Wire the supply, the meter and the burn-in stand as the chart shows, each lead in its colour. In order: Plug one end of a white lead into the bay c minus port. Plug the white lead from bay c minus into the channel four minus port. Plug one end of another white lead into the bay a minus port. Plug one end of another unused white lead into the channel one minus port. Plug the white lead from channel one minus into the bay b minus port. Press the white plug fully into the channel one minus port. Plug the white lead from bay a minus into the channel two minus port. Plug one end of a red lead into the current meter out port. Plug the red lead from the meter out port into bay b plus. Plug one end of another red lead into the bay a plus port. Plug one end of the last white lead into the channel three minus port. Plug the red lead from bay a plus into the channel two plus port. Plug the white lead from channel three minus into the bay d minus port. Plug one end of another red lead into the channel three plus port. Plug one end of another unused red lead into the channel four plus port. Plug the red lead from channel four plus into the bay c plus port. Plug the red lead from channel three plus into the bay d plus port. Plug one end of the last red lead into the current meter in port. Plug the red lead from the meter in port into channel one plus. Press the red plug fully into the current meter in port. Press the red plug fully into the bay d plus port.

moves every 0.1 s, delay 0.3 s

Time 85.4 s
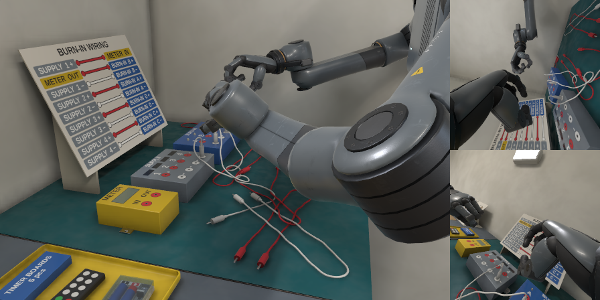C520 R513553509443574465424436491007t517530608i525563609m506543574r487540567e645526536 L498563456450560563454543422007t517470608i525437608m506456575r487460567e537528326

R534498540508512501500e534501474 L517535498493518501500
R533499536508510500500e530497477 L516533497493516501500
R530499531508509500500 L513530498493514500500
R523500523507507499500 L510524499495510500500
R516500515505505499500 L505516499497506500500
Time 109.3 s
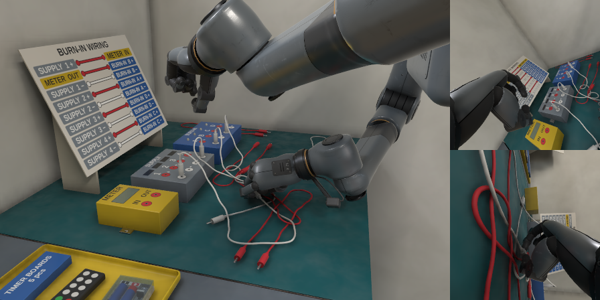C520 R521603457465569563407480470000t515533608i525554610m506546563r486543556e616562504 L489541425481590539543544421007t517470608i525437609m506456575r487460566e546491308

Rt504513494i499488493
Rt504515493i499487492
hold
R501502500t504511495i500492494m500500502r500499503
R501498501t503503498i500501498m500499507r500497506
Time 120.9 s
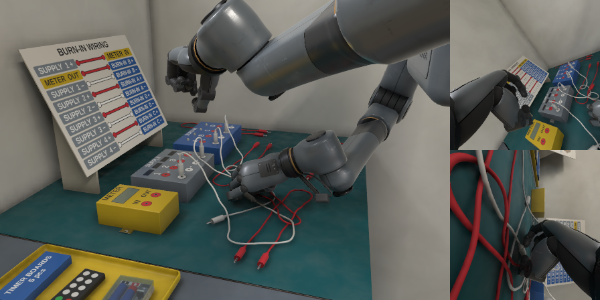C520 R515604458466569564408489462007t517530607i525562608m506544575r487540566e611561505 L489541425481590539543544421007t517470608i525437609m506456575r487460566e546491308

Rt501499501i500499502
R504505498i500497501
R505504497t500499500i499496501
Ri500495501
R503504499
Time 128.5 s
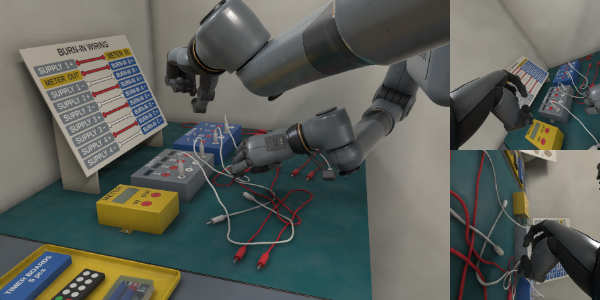C520 R516591457461570560409481463007t517529607i525563609m506544575r487540567e614560508 L489541425481590540543544421007t517470608i525437609m506456575r487460566e546491308

R502524497500498500500
R501516499
R500510500
R500506500
hold
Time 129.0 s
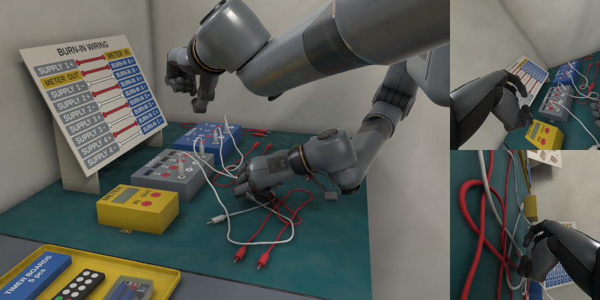C520 R517602455458569558411480459007t517529607i525563609m506544575r487540567e615561507 L489541425481590539543544421007t517470608i525437609m506456575r487460566e546491308

R500501500
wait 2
R500502500t501502500i500498500
R500503500t501504500i500496500
R500504500i500496500
Rt501504500i500495500
Ri500495500
R501503501t500503500
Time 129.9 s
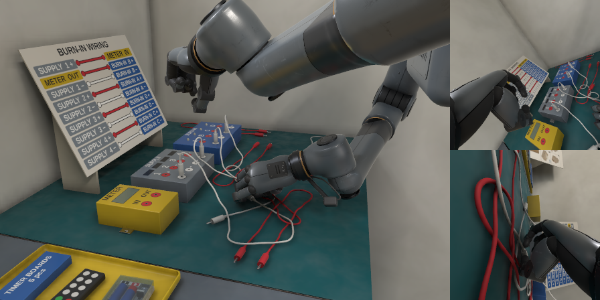C520 R517604455457569558411480458005t517531608i525562609m506544575r487540567e615561507 L489541425481590539543544421007t517470608i525437609m506456575r487460566e546491308

R501499501t500503500i499495500
R501494502t501504500i500495500
R500489501t501502499i500498499
R500486500t502507496i500494496m500500497r500500497
R500490499
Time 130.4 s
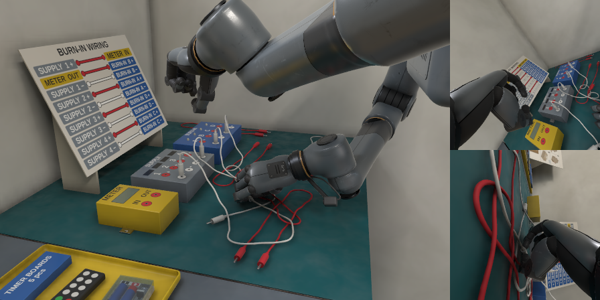C520 R517603455458570558411480459000t517534608i525557609m506544575r487540567e615561507 L489541425481590539543544421007t517470608i525437609m506456575r487460566e546491308

Rm500500497r500500497e497498503
Rt501507497i499493496m500500497r500500497
Rm500500497r500500497
Rt501508496i499492495m500500497r500500497
R500497501t502511495i499490494m500500497r500500497
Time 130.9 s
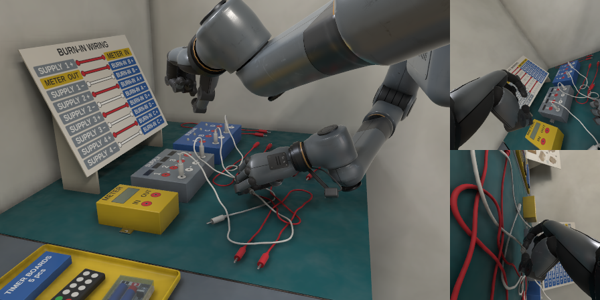C520 R517599455458570558411480458000t517534607i525557609m506544572r487540564e614560508 L489541425481590539543544421007t517470608i525437609m506456575r487460566e546491308

R500493503499500499500i499489494m500500497
R498487509495500497500t503511495m500500497r500501497
R496482516492501495500m500500497
R495478524489501493500i499489493
R494476529486501492500t504514493i499487491m500501498r500501499
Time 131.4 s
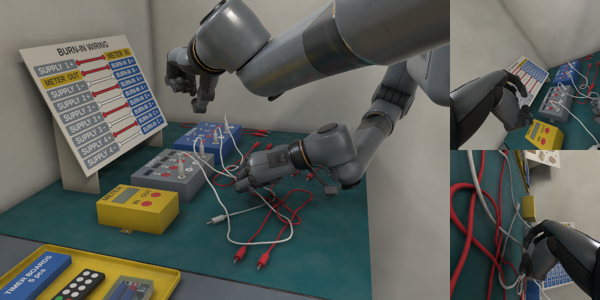C520 R517597456458571557411481459000t516535608i525556609m506544567r487541559e615559510 L489541425481590540543544421007t517470608i525437609m506456575r487460566e546491308

R493477531484501491500t504516492i499485490
R492478532484501491500t505518490i499483488r500501499
R492480533484501491500t505520488i499481486
R492481533484502490500t505522486i498479484e498476527
R492483533483502490500t505523485i498478483
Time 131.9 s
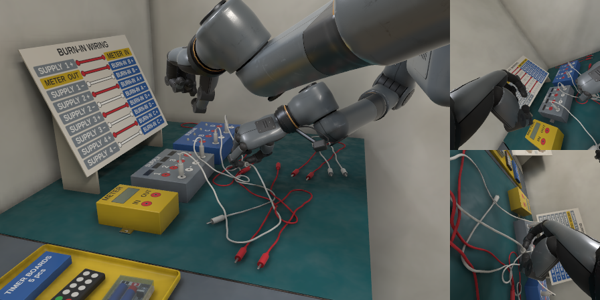C520 R514586470471588538408485465000t516535608i525556609m506545563r486542557e618552521 L489541425481590540543544421007t517470608i525437609m506456575r487460566e546491308

R493485533483501490500t506523486
R493486533483501490500
R493487533484502491500
R493489533483502491500
R493490533483501490500
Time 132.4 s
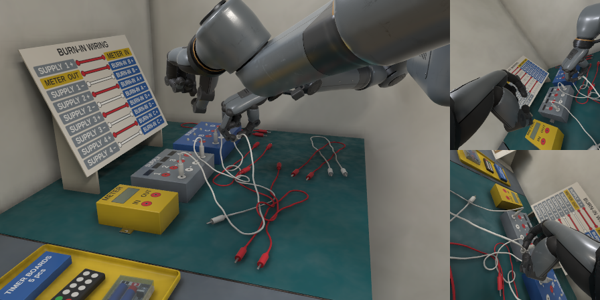C520 R510578488489599510405492470000t515535608i525556610m506545563r486543556e617538535 L489541425481590539543544421007t517470608i525437609m506456575r487460566e546491308

R492491533483501490500
R492493533483501491500
R493495532483501491500
R493496533482502491500
R493497533482502491500
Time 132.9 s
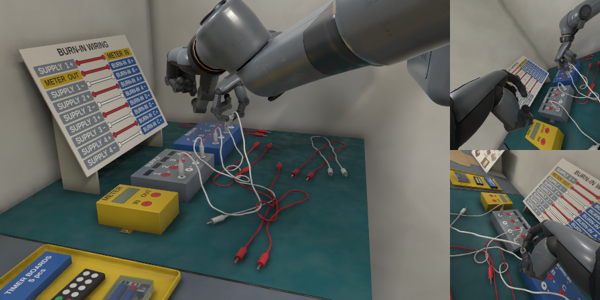C520 R507573505507598479404501473000t516535608i525556610m506545563r486543556e614528541 L489541425481590539543544421007t517470608i525437609m506456575r487460566e546491308

R493499533483501491500
R493501532484501492500
R493505530485501493500
R495511524488501494500
R496517517492501495500
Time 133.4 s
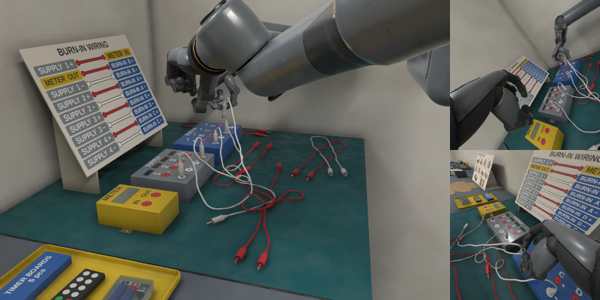C520 R503572522521584450404509474000t515535608i525556610m506545563r486543556e602528540 L489541425481590539543544421007t517470608i525437609m506456575r487460566e546491308

R498520509496501497500
R500520504
R501516501500500500500t507522487i499479484
R500510500t506518490i499483487m500501499r500501499
Rt505513493i499487491m500501498
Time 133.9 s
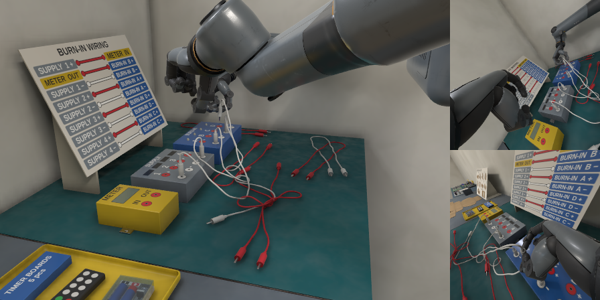C520 R501579531528572436405513473000t515535608i525556610m506545563r486543556e592529536 L489541425481590539543544421007t517470608i525437609m506456575r487460566e546491308

R500501500t504511494i499489492m500500499
Rt504511494
Rm500500501r500500501
hold
hold
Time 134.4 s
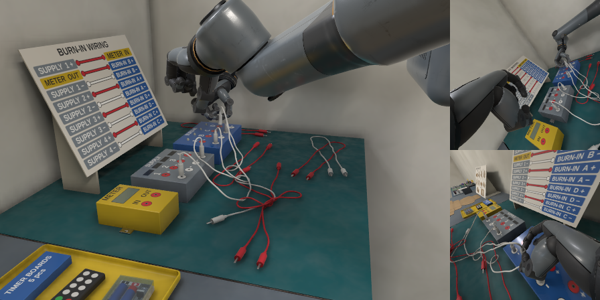C520 R501583531528572436405513473000t517535608i525556610m506545562r486544555e591530535 L489541425481590539543544421007t517470608i525437609m506456575r487460566e546491308

hold
R500502500
R501505499502500500500
R501507498503500500500t503510495i499490494r500499500
R501507498503500500500t501511495
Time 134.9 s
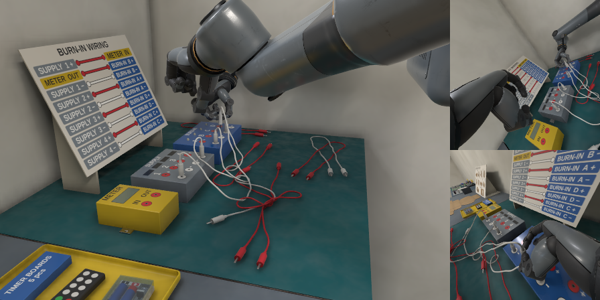C520 R501583531528572436405513473000t517535608i525556609m506546563r486544556e591530535 L489541425481590539543544421007t517470608i525437609m506456575r487460566e546491308

R501508499503500500500
R501508499503500500500
R501507499
R501506499
R500504500
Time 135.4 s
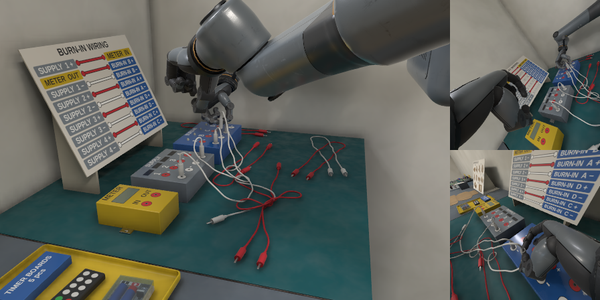C520 R502587530528575440405514474000t516535608i525556610m506546563r486543556e592531535 L489541425481590539543544421007t517470608i525437609m506456575r487460566e546491308

R500503500
R500502500
R500503500t503511495i499489494
R500504500t503513493i499487492
Rt504515492i499486491
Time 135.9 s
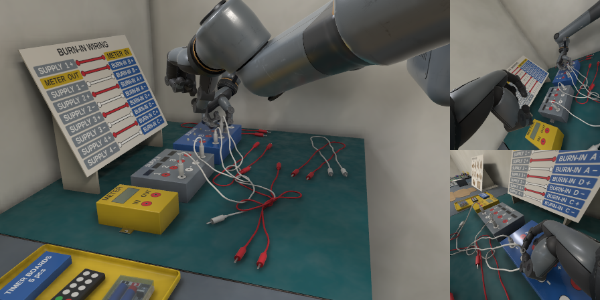C520 R502589530528576441405515474000t516535608i525556610m506546563r486543556e592532535 L489541425481590539543544421007t517470608i525437609m506456575r487460566e546491308

Rt504517491i499484489
Rt504519490i498483488
Rt505521489i499481487
R501504500
hold
hold
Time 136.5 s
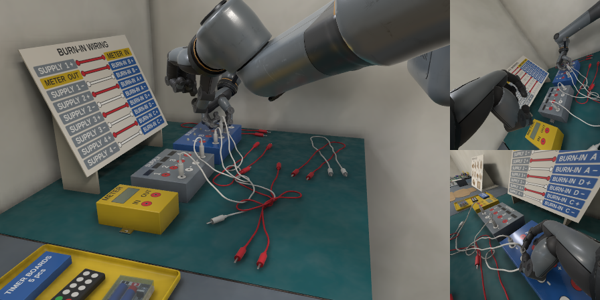C520 R502590530527576441404514474000t516535608i525556609m506546563r486543556e592532534 L489541425481590540543544421007t517470608i525437609m506456575r487460566e546491308

hold
hold
R501499500
R501495500
R501493499t504519489i498482487
R502493498t504515492i499485490r500501499
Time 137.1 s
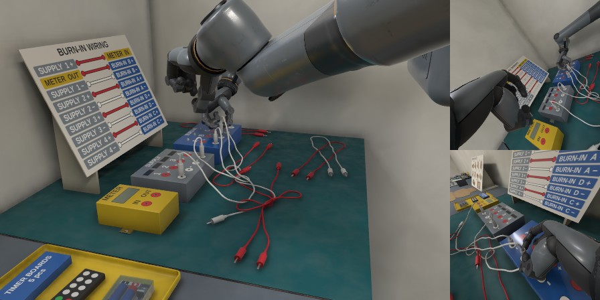C520 R502589530527576441404514474000t516535608i525556610m506546563r486543556e592532535 L489541425481590540543544421007t517470608i525437609m506456575r487460566e546491308

Rt503510495i499489494m500500499
R500498500
R500500500499500499500m500499500
R500500500i499489493r500499501
R500500500500500500500
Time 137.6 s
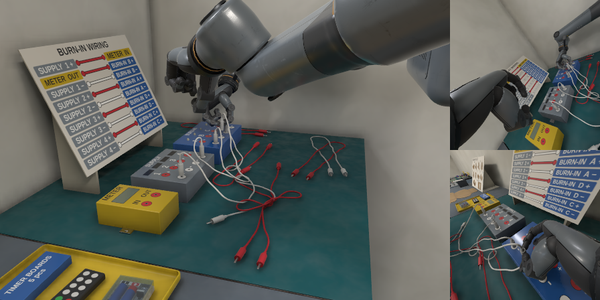C520 R502587530528576441404515474000t516535608i525556610m506546562r486544555e594532535 L489541425481590540543544421007t517470608i525437609m506456575r487460566e546491308

hold
hold
R500502500t502509495i499490494
R499505500499500499500i499491495
R499505500
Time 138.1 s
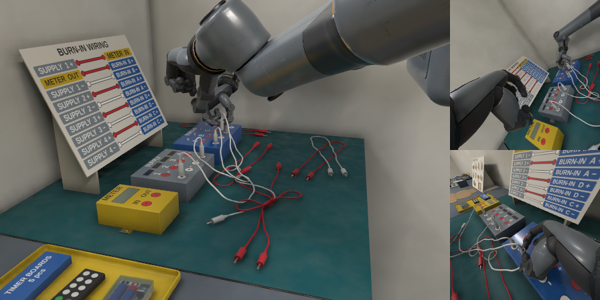C520 R502587530528575440405515474000t516535608i525556610m506545563r486543556e593532535 L489541425481590539543544421007t517470608i525437609m506456575r487460566e546491308

R499504500500500500500t503508496
R500503500
R501503500m500500501
R501504500i499492495
R500504500
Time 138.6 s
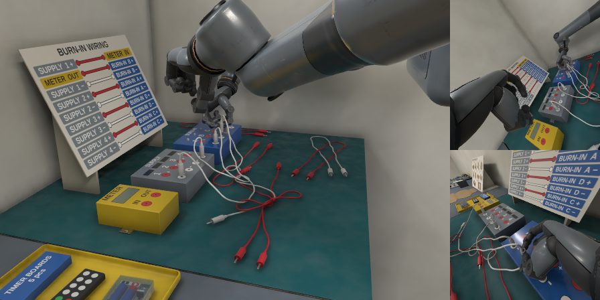C520 R502589530528575440405515474000t516535608i525556610m506545563r486543556e592532535 L489541425481590539543544421007t517470608i525437609m506456575r487460566e546491308

R500504500
hold
R500502500
R500502500t502510495i499490494
R500502500t502511494i499489493
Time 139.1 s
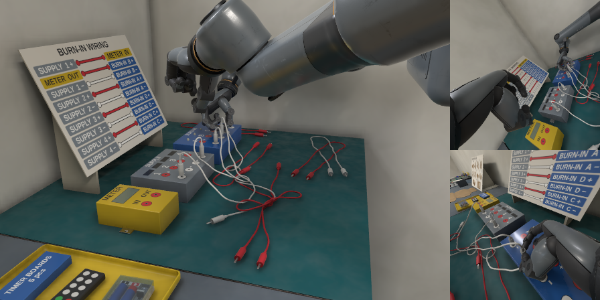C520 R502591530528575440405515474000t516535608i525556610m506545563r486543556e591532534 L489541425481590539543544421007t517470608i525437609m506456575r487460566e546491308

R500502500t503513494i499488493
R500503500t503514493i499487492
Rt503515493i499486491
Rt503515492
hold
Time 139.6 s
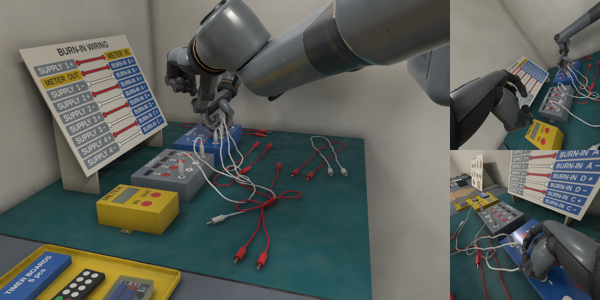C520 R502591529528575440405515474000t516535608i525556610m506545563r486543556e591533534 L489541425481590539543544421007t517470608i525437609m506456575r487460566e546491308

hold
R500499501502500503500t503514493i499487492m500500501r500500501
R501497501505500506500t502507496i499494495m500499505r500499504
R501494500510500507500t501500499i500502498m500501507r500498508
R501492499514500508500t501497499i500504499m500500509r500500507
R501491498516500508500t502497500i501505500m500500507r500500506
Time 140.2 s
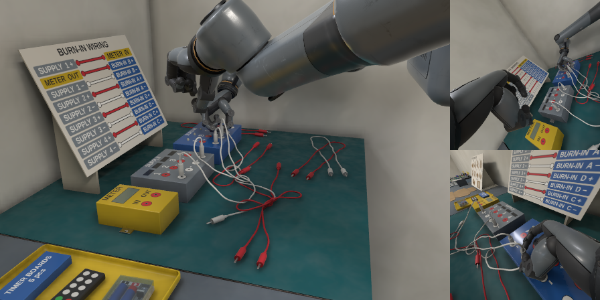C520 R502591530526577442404513474000t516535608i525556610m506545564r486543557e594533535 L489541425481590539543544421007t517470608i525437609m506456575r487460566e546491308

R501492497516500508500r500499503
R501493497516500508500t500499500i500501500
R501494498515500508500
R501496498515500508500
R501497498516500507500
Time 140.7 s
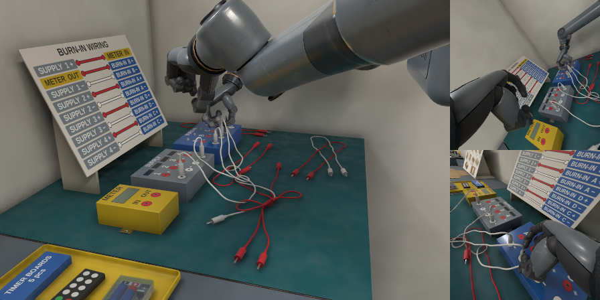C520 R502588530513593465403505477004t518532608i525561609m506544575r487541566e607532539 L489541425481590540543544421007t517470608i525437609m506456575r487460566e546491308

R501499498515500507500
R501500498514500507500
R500500499509500505500
hold
hold
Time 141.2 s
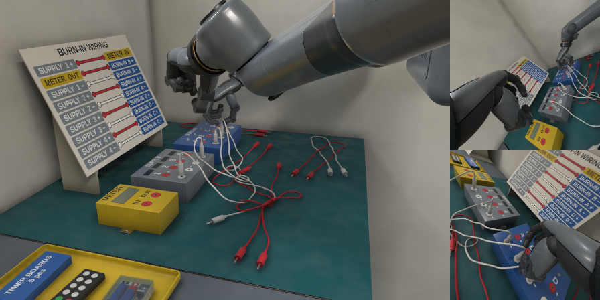C520 R502586530499600492403498477004t517532607i525561609m506544575r487540566e615531540 L489541425481590539543544421007t517470608i525437609m506456575r487460566e546491308

R500501500500500500500
hold
hold
Rt500503500i500497500
R501499499t501503499i500498499
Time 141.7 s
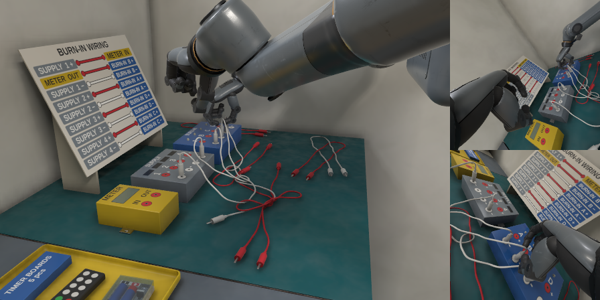C520 R502586530496600498403496477004t517532607i525561609m506544575r487540566e616531539 L489541425481590539543544421007t517470608i525437609m506456575r487460566e546491308

R501500498t501510496i499491495m500500498r500500498
R501500498t500501500i500499500m500499500r500500501
Rt501506497i500493497m500500499r500500499
R500501500t502512494i499488494m500500497r500500497
R500504500t502511495i499489494m500500497r500500497
R500507500t501508497i499492496m500500497r500500497
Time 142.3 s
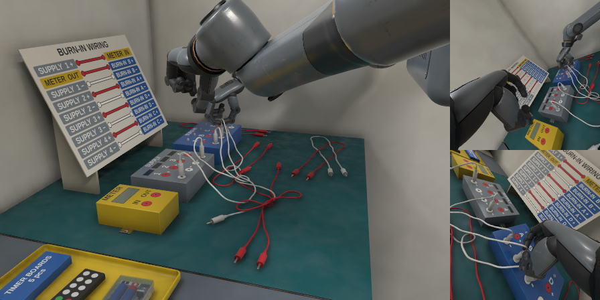C520 R502586529496600498403496477000t518537606i525556607m506544574r487540566e616531539 L489541425481590539543544421007t517470608i525437609m506456575r487460566e546491308

R501510501t501507498i499493497m500500497r500500497
R501512502t501505498i500494497m500500497
R501513502t501504499i500495498m500500497r500500497
R501512502t501504499i500496498m500500497
R501512502t501503499m500500497r500501497
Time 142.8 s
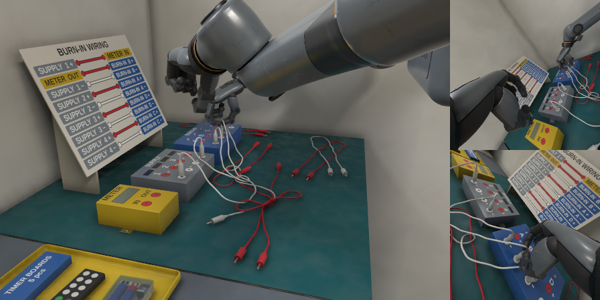C520 R502587529495600498403495477000t517538606i525555608m506544569r487540561e616532539 L489541424481590540543544421007t517470608i525437609m506456575r487460566e546491308

R501514502m500500497
R501516502t501504499i499495498m500501498r500501499
R501518502t502508499i499492497r500502499
R501519502t502512497i499489495
Rt503515495i499487493
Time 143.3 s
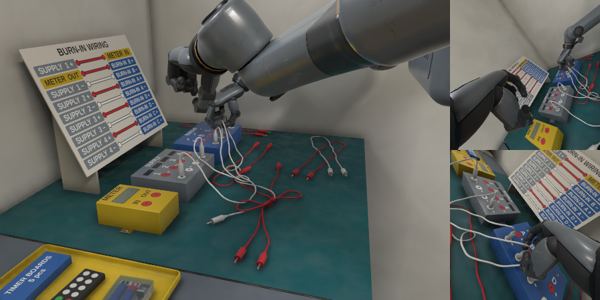C520 R502589530495600498403494477000t517537605i525556607m506544565r487541558e616533538 L490541424481590540543544421007t517470608i525437609m506456575r487460566e546491308

Ri499486493m500500499
R501519502t503516495
Ri499485492
Rt502512496i499488494
R502515502t501504499i500496498
R503511501t500499500i500501500
R503506501t500498500
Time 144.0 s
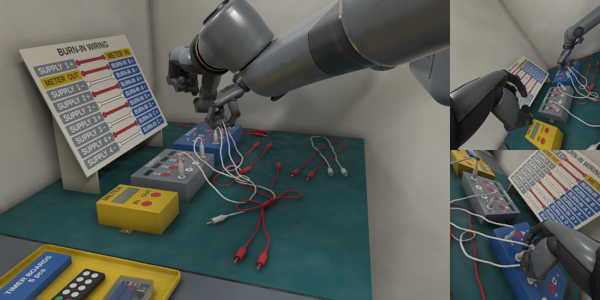C520 R502589530494600498403494477000t516536604i525556607m506545563r486543557e615533538 L490541424481590540543544421007t517470608i525437609m506456575r487460566e546491308

R503502501i500502501
R502499501t500498501
R501496502
R499490504t500500501i500501501
R497485504i500502501m500500502r500500501
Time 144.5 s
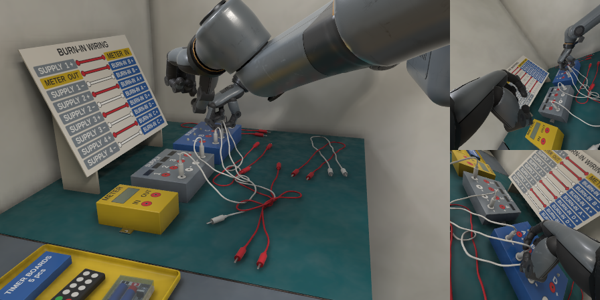C520 R502589530496600498403495477000t516535604i525557606m506545563r486543557e616533539 L489541425481590539543544421007t517470608i525437609m506456575r487460566e546491308

R495482501500503500500t500499502i500503501m500499506r500499505
R494481496500506500500t500498502m500500506
R494484487500511499500t501497502i500502501m500500506r500499505
R493489478500515499500m500500506r500499505
R493494471500517500500r500499504
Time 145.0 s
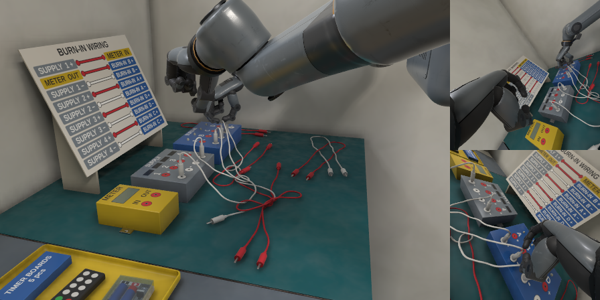C520 R501583531496600498402496480001t516534606i525560608m506544567r487542560e615531540 L489541425481590539543544421007t517470608i525437609m506456575r487460566e546491308

R492497469500519500500r500499503
R492500469500519500500m500500501
R492501468500519500500
R492502468500519500500
R492503468500520499500
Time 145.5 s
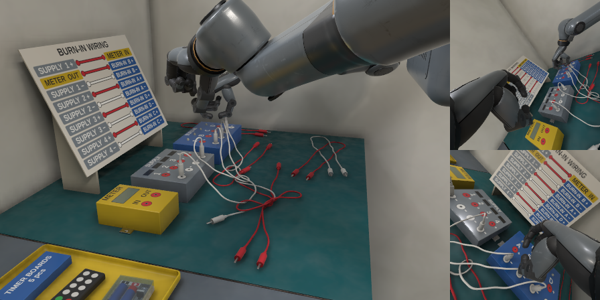C520 R497578518497600499401497510005t517531607i525561609m506544574r487541566e610540533 L489541425481590539543544421007t517470608i525437609m506456575r487460566e546491308

R492505468500520499500
R493507469500519500500
R494510474500516500500
R495513479500512500500
R497515486500508500500
